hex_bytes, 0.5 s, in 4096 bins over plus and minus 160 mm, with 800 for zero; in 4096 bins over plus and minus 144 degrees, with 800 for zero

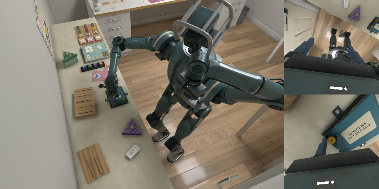R -177 1076 767, 0 100 -1, 16 1 99, 33. L 198 633 467, 0 100 0, -54 0 84, 110. Base. Camera 1114, 2 79 61, 100 -2 0

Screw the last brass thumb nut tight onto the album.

7958AD4B08008008004C8800800800800800800000800800800
